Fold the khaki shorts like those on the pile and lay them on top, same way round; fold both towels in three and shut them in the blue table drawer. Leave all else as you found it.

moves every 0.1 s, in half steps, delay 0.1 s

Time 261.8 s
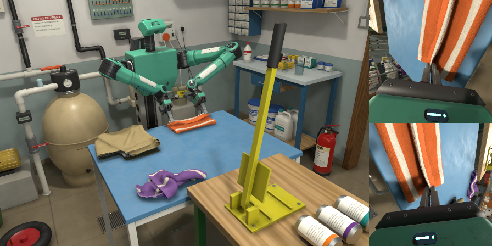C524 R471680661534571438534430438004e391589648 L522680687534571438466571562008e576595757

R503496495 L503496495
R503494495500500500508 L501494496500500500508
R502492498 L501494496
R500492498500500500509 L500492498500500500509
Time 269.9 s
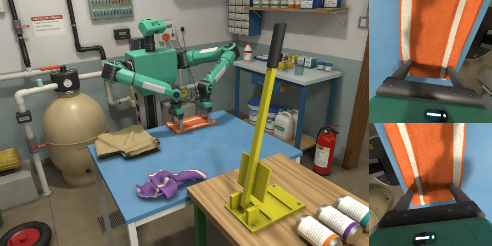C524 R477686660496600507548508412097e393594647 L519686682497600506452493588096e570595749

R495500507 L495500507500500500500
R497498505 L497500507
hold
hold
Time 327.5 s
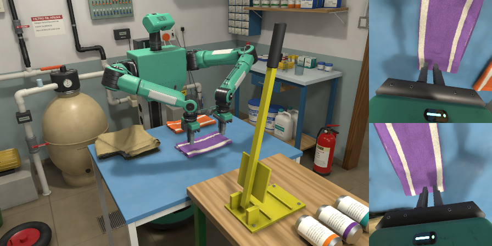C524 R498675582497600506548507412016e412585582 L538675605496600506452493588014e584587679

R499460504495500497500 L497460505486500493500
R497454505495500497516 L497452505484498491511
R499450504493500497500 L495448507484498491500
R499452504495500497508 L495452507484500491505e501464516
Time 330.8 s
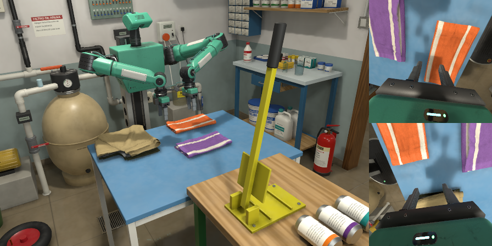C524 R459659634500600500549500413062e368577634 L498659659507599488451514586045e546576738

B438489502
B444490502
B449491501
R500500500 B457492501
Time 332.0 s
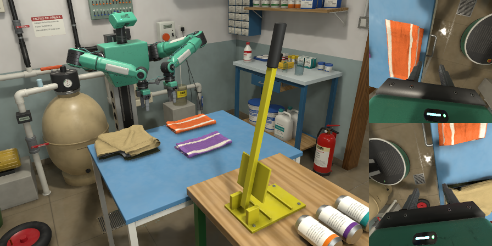C524 R431659669500600500550500413062e341577669 L470659694507599488450514585045e517576774

L489506517493500497500
R498498502 L483520526486502493495
L481534535479502488500
L477542537474502485494
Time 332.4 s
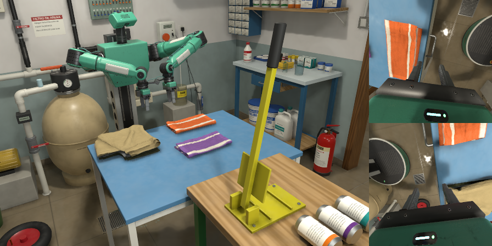C524 R431659670500600500550500413062e341577669 L468661697509598483451519585044e518576775

L475550538472502483500
L479552529472502483500
L487554517472502485500e493536475
L493558506472502485500
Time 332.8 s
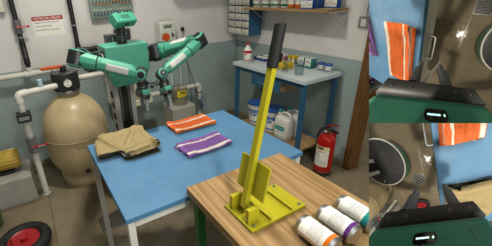C524 R431659669500600500550500413062e341577669 L464672704520591464456541580038e518579775

L497562496472502483500
L499566494472502483497
L500570492472500485500e500604482
Re504500501 L502568491471500486500e503618493
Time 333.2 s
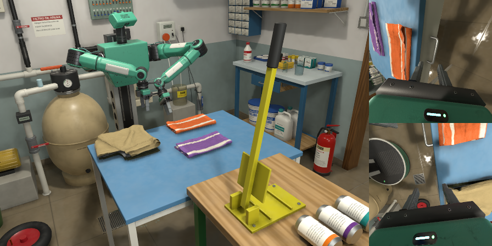C524 R431659669500600500550500413062e341577669 L463686704530579447462561570036e517592768

L505562493470500484500e501620504
L506554491472500485500e495606507
L509546482479500488500e493582507
L513542475486500493500e497566513
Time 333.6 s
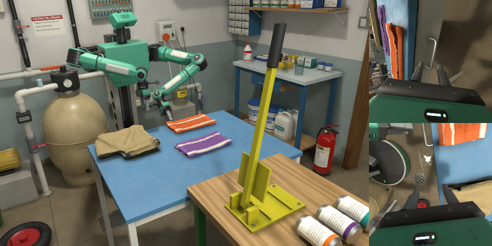C524 R431659669500600500550500413062e341576669 L464701701538562431470579554035e516620769

L516530470493500495500e498544511
L517514472e498514502
L509502482
hold
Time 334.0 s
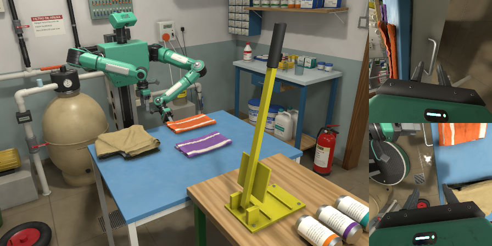C524 R431659669500600500550500413062e341576669 L467706696540557428473582550035e516625770

L498498502
hold
L500500502
L502510498
L504522491500500500497
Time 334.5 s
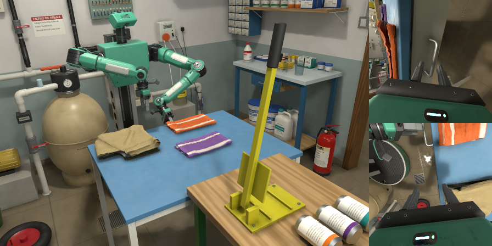C524 R431659669500600500550500413062e341576669 L468707695540557428473582550035e516626770

L505526487
L509522484
L512518479
L512514479
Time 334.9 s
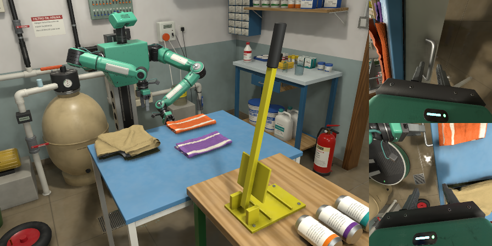C524 R431659669500600500550500413062e341576669 L469712692540557428472582550032e515628769

L506508489
hold
hold
hold
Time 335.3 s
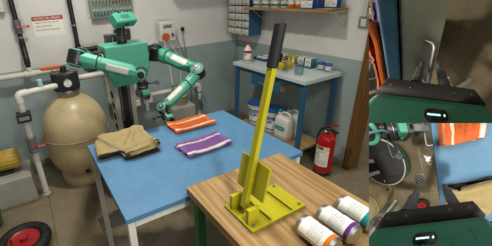C524 R431659669500600500550500413062e341576669 L471714689540557428472582550032e514629769

hold
L500498500500500500484
hold
hold
hold
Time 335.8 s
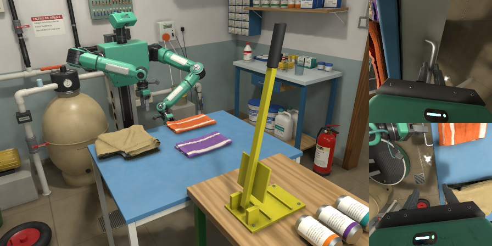C524 R431659669500600500550500413062e341576669 L471714689540557428472582550016e514629769

L498498502500500500484
hold
hold
hold
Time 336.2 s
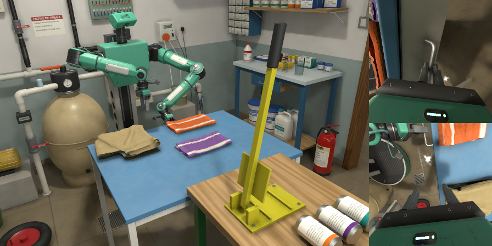C524 R431659669500600500550500413062e341576669 L471714689539558428472582550012e514629769

hold
L500496500500502498500
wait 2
L497496505
L496496509e499494496
L491496514
L488496521
L480496533
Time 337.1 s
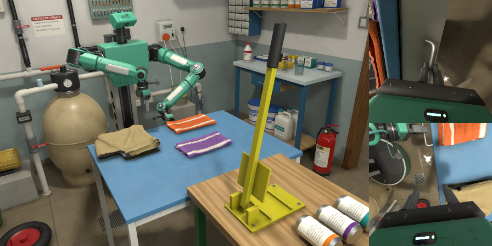C524 R431659669500600500550500413062e341576669 L471714689540557428472582550012e514629768

L476496544
L472496551
L468496555e501506504
L467496558e498508502
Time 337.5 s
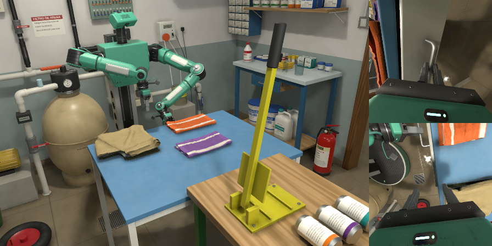C524 R431659669500600500550500413062e341576669 L468714694540557428472582549012e515631770

L467498558e499512504
L467498558
L465498560e502528518
L465498560e504538528
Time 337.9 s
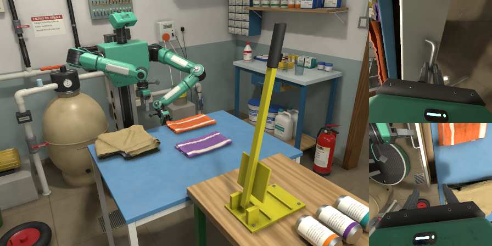C524 R431659669500600500550500413062e341576669 L462714705540556428472583549012e515635772

L467498558
L467498558
L467498558
L465498558
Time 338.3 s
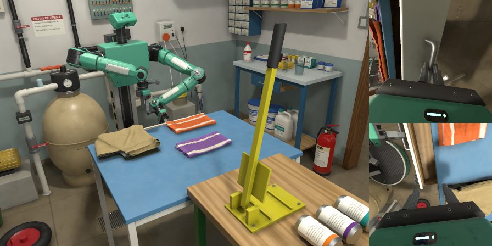C524 R431659669500600500550500413062e341576669 L458714713540556428472583549012e515640775

L465498560
L465498558e493530516
L465498558e495540527
L465498558e493540526
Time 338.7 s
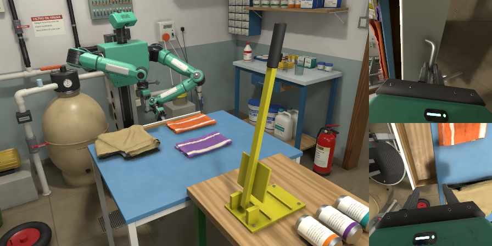C524 R431659669500600500550500413062e341576669 L452714724540556428472583549012e513647780

L466498556e491538524
L475498540
L484498524
hold
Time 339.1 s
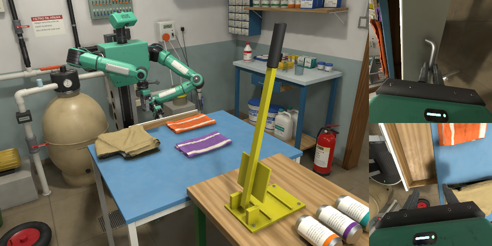C524 R431659669500600500550500413062e341576669 L448714731540556428472583549012e513652783

hold
L484498522e498512511
L481498528e497520517
L483498526e497516513
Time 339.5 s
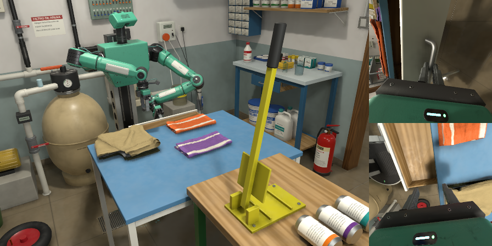C524 R431659669500600500550500413062e341576669 L448714732540556428472583549012e512653784

hold
hold
hold
L484500524
L479500535e494522520
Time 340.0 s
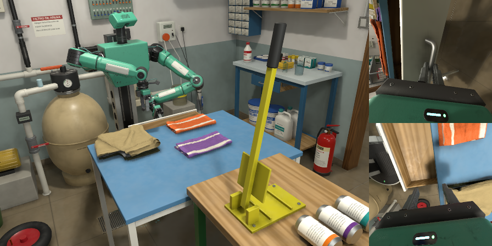C524 R431659669500600500550500413062e341576669 L447714734540556428472583549012e512655786

L473500540e493534534
L475500538e493536538
L481500528e495524526
hold
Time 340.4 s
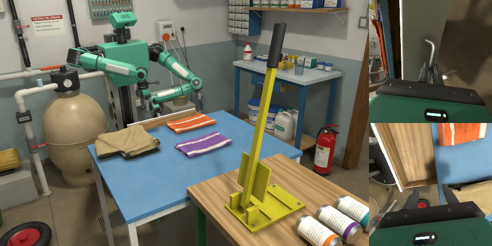C524 R431659669500600500550500413062e341576669 L444714739540556428472583549012e511660791

hold
hold
L486500519e496508511
L483500526e494518520
L480500533e493522524
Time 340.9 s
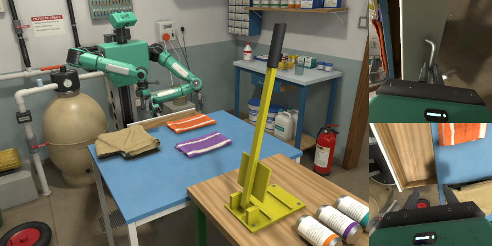C524 R431659669500600500550500413062e341576669 L444714739540556428472583549012e511662793

L480500533e493520524
L480500531e493518524
L481500528e492518522
L484500524e495512515
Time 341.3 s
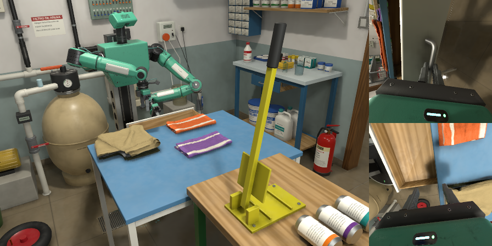C524 R431659669500600500550500413062e341576669 L442714743540556428472583549012e509666798

hold
hold
hold
L486500519e496510509
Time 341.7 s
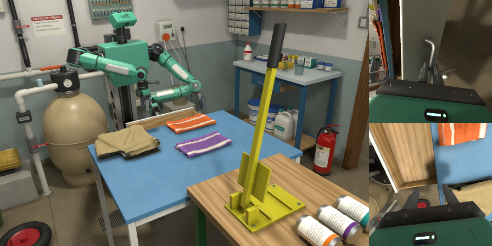C524 R431659669500600500550500413062e341576669 L441714744540556428472583549012e509667800

L483500526e492516520
L480500531e491520524
L480500531e491518526
L480500531e489518527
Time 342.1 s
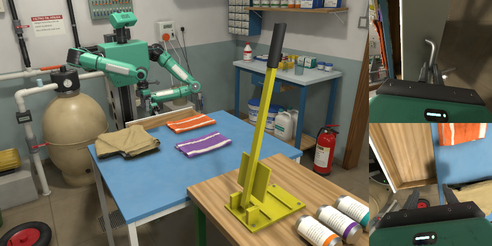C524 R431659669500600500550500413062e341576669 L439714747540556428472583549012e508670803

L482500530e491516524
L484500524e493512516
Le497504507
hold
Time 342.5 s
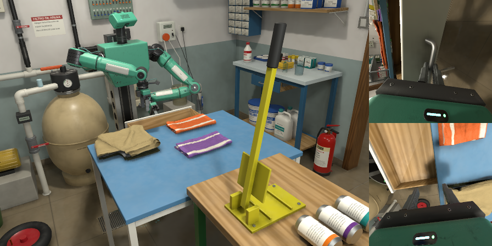C524 R431659669500600500550500413062e341576669 L438714750540556428472583549012e506673807

hold
L486500519
L483500526e490514522
L480500531e488518531
L480500533e488518529
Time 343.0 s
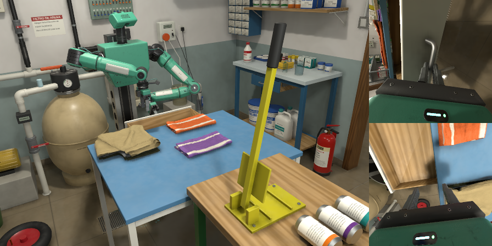C524 R431659669500600500550500413062e341576669 L437714751540556428472583549012e505674809

L480500531e489516527
L481500528e489514527
L484500524
hold
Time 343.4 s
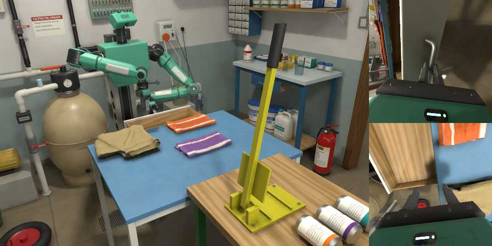C524 R431659669500600500550500413062e341576669 L435714755540556428472583549012e503677815

hold
hold
L486500519e494508511
L483500526e488512523
